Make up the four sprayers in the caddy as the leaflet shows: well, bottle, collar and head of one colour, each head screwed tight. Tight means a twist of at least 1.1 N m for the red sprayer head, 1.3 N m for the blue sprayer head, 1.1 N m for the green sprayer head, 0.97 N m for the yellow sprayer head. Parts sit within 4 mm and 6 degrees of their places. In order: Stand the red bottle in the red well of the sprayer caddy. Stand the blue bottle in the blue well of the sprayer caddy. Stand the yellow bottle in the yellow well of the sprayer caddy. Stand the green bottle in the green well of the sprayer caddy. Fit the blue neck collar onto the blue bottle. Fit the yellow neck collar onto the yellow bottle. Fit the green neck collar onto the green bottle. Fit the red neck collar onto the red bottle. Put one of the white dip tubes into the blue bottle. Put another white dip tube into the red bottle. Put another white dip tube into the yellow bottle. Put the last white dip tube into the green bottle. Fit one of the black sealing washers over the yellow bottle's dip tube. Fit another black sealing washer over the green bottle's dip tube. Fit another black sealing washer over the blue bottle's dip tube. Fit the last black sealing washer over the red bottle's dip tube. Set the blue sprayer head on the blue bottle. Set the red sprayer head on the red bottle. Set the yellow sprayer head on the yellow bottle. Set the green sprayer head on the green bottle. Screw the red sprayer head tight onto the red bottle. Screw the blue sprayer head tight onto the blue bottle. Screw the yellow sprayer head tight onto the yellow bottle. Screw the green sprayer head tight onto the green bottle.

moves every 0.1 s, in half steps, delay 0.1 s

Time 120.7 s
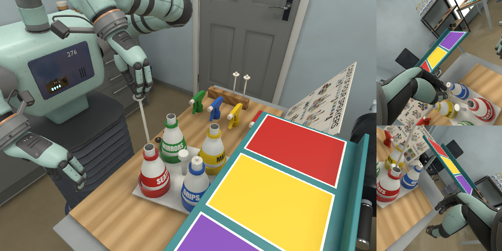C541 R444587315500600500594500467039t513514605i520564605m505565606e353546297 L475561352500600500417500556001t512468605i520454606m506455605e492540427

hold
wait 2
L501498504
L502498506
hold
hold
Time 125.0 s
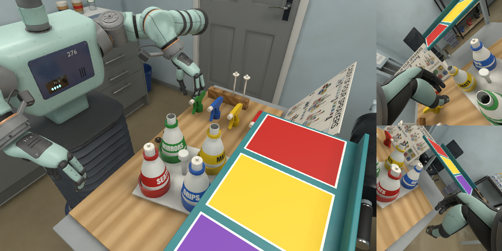C541 R445587316500600500594500467039t513514605i520564605m505565606e352545297 L504588395500600500408500539016t512475605i520446606m506446605e507561470

L559500593502486499500e480514597
L560502590500486500500e473506593
L560504590500486500500e467502587
L558504591502486499500e462496580
L557506589502486499500e459492575
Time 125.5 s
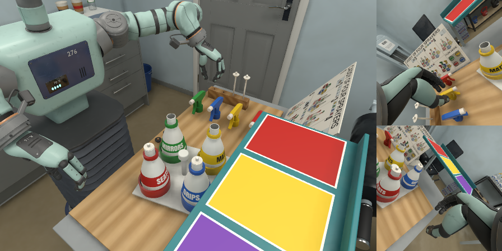C541 R445586316500600500594500467039t513514605i520564605m505565606e353545297 L520589420500600499404500527016t512475605i520446606m506446605e500562497

L557508589502488499500
L557510589502488499500
L556512588500486500500
L556514588500486500500
L555516586502488499500
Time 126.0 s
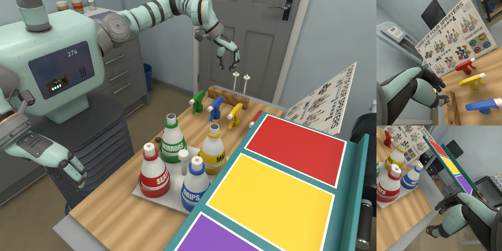C541 R445586316500600500594500467039t513514605i520564605m505565606e353546297 L537593444499600499401500515016t512475605i520446606m506446605e487556517

L549520578502490499500
L540522564500492500500
L525524541
L510524522501498497500
L501514509
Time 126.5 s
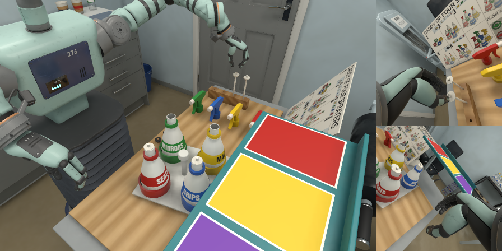C541 R445586316500600500594500467039t513514605i520564605m505565606e353546297 L548600461499600500400499508016t512475605i520446606m506446605e479546522

hold
hold
hold
hold
L498496501
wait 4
L496496501
L494496499
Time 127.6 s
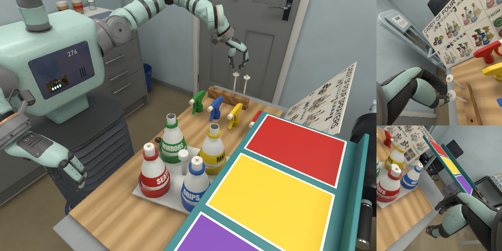C541 R445586316500600500594500467039t513514605i520564605m505565606e353546297 L548601462500600500400500508016t512475605i520446606m506446605e479546522

hold
hold
hold
L497506499
L497516499
L497522502
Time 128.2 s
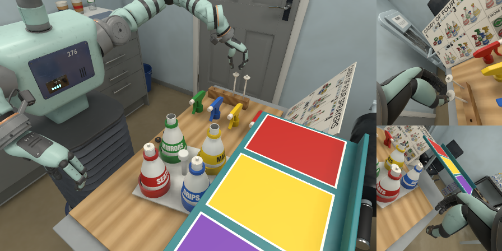C541 R445586316500600500594500467039t513514605i520564605m505565606e353546297 L548602461500600500400500508016t512475605i520446606m506446605e479547522

L497524502
L496516501
hold
L498496501
Lt500497500i500504500m500503500
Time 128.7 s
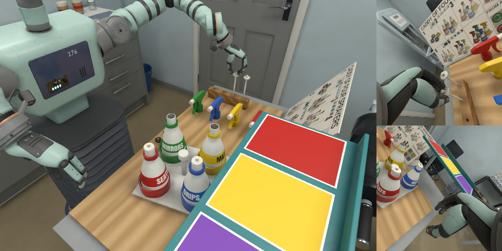C541 R445586316500600500594500467039t513514605i520564605m505565606e353546297 L548607461500600500400500508016t512475605i520446606m506446605e480549522

Lt500494500i500506500m500505500
Li500506500m500505500
Lt500495500i500507500m500505500
Lt500495500i500507500m500505500
Lt500495500i500506500m500505500
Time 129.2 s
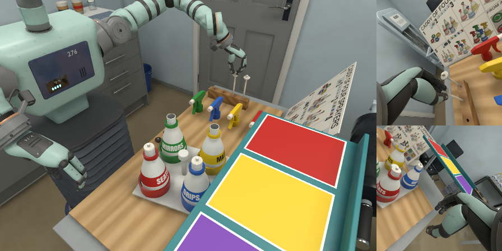C541 R445586316500600500594500467039t513514605i520564605m505565606e353546297 L548607461500600500400500508004t512469605i520453606m506452605e480549522

Lt500499500
Lt501495498i499503498m499502498
Li499502499
Lt501492498i499503499m500503499
Lm500504499
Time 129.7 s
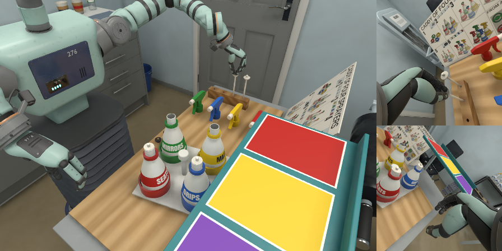C541 R445586316500600500594500467039t513514605i520564605m505565606e353546297 L548607461500600500400500508000t513467605i520457605m505453605e480549522

Lt500494499
L498488501
L498474501
L496448501
L495426496
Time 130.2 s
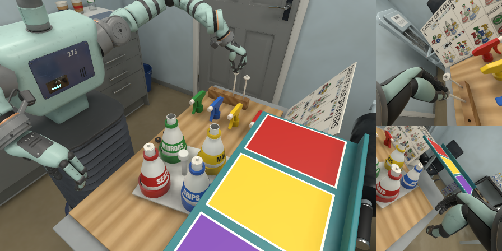C541 R445587316500600500594500467039t513514605i520564605m505565606e353546297 L548603461500600500400500508000t513467605i520457606m505454606e479548522

L489416481
L482416459
L478428438
L473442420499502503500
L469448410500504500500
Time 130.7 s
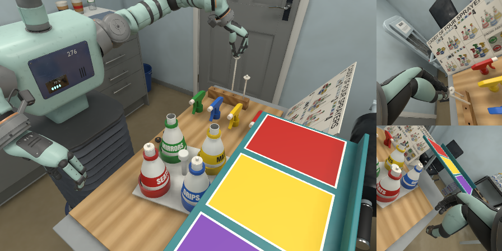C541 R445586316500600500594500467039t513514605i520564605m505565606e353546297 L544583450500600500400500508000t513467605i520458606m505453606e484551519

L467452407
L465454408500504500500
L465456408
L465458408500502500500
L467460407500504500500
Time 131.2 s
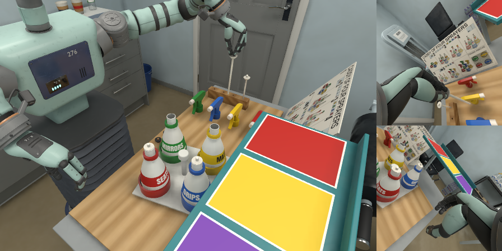C541 R445586316500600500594500467039t513514605i520564605m505565606e353546297 L536571424500600500401500511000t513467605i520457606m505453606e500556498

L467462407
L466464405499504498500
L466466405e511478404
L464468406497502499500e504480401
L464472406497504499500
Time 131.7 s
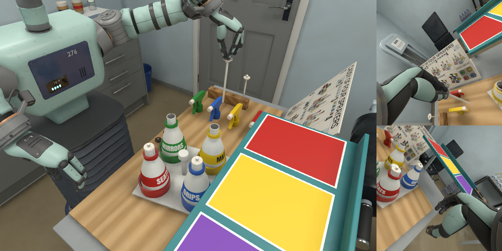C541 R445587316500600500594500467039t513514605i520564605m505565606e353545297 L527561398500600501401500513000t513467605i520458606m505453606e505547472

L465478408
L470486415
L473496427499502498500e486500425
L482510454e494518451
L492518481498502501500e501524480
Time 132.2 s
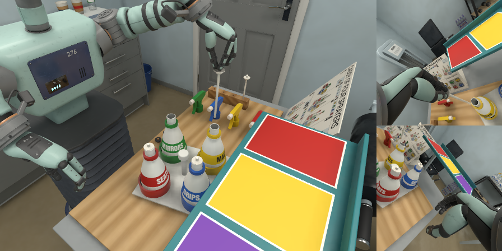C541 R444587315500600500594500467039t513514605i520564605m505565606e353545297 L519558374500600501401500516000t513467605i520458606m505453606e502542448

L498512497e502514492
hold
hold
L498496504499500498500
hold
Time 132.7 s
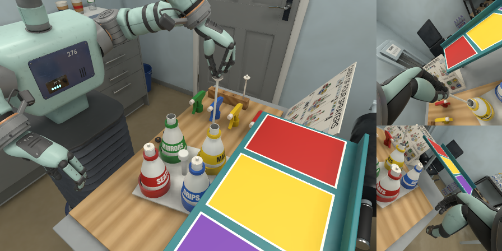C541 R444586316500600500594500467039t513514605i520564605m505565606e352545297 L518561372500600500401500516000t513467605i520458606m505453606e502544446

hold
hold
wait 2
L501498504
hold
hold
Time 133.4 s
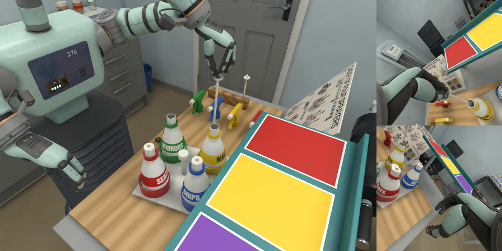C541 R444587316500600500594500467039t513514605i520564605m505565606e352545297 L519561372500600500401500516000t513467605i520458606m505453606e502544446

L498496504
hold
L498498504
L501510504
L502526503
L501548502
L499566503
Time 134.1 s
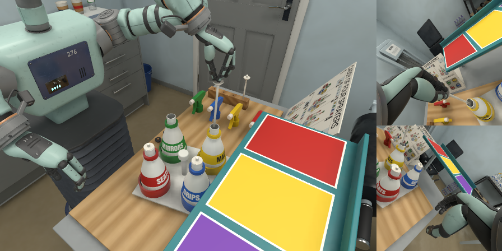C541 R444587316500600500594500467039t513514605i520564605m505565606e353545297 L519565373500600500401500516000t513467605i520458606m505453606e503546447

L497576502e511558505
L497580502e508564502
L497580502e506562501
L497576502
L497564502
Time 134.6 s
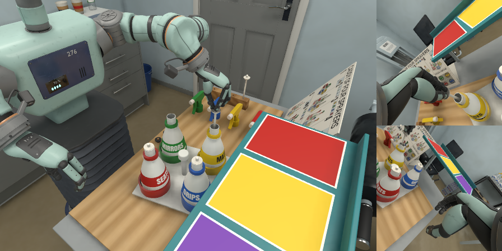C541 R445587316500600500594500467039t513514605i520564605m505565606e352545297 L519587372500600500401500516000t513467605i520458606m505453606e505561448

L499550503
L499534503
L497520502t499496498i500502499
L498508504t500499500i500501500m500501500
Lt500501500i500499500m500499500
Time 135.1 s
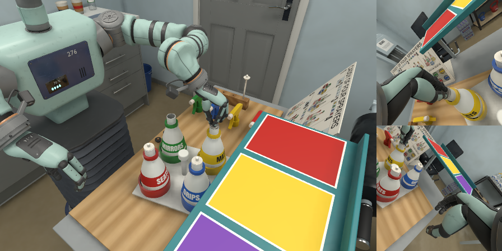C541 R445587316500600500594500467039t513514605i520564605m505565606e352545297 L518599372500600500401500516000t512467605i521458605m505454606e506569449

Lt500501500i500498500m500498500
Lt500502500i500497500m500498500
Lt500502500i501494501m500497500
Lt500505500i501491500m500494500
Lt501506499i500489499m500493499
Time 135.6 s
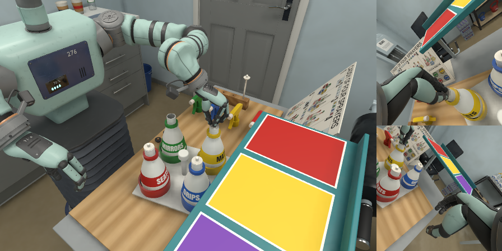C541 R445587316500600500594500467039t513514605i520564605m505565606e353545297 L519599372500600500401500516003t512470605i520457606m505450606e506569450

Li500491499m500495499
Lt500503499m500499499
Lt500501500m500502500
Lm500502500
hold
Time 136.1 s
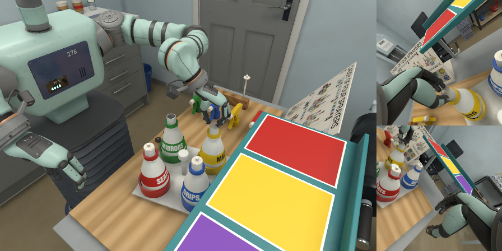C541 R445587316500600500594500467039t513514605i520564605m505565606e353545297 L519599372500600500401500516016t513475604i520447605m505446605e506569450

hold
hold
hold
hold
hold
L503480512
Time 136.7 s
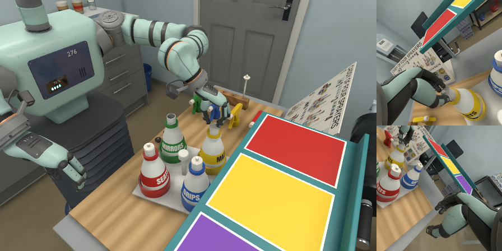C541 R445587316500600500594500467039t513514605i520564605m505565606e353545297 L519599372500600500401500516016t513475605i520447605m505447605e506569450

L510464527t500501500m500499500
L523462552500502500500
L536470579500506500500e509502575
L540480593500506500500e505512588
L543486597501506502500e499510589
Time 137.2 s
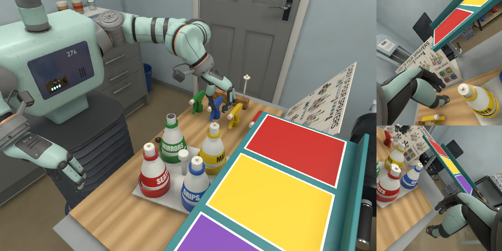C541 R444587315500600500594500467039t513514605i520564605m505565606e352545297 L524592383500600500402501518017t513476605i520446605m505446605e507567460

L544490595501506502500e493510591
L544494595500504500500e487510588
L543496594500506500500
L543498594502506499500
L543502594502504499500
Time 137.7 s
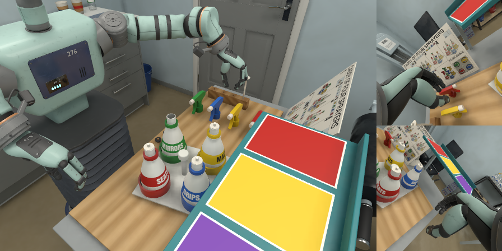C541 R445586316500600500594500467039t513514605i520564605m505565606e352545297 L536590409500600499403500524017t513476605i520446605m505446605e504569487

L543504594500506500500
L543506594501506502500
L543508594500506500500e467498558
L540512593500506500500
L538516590502504499500
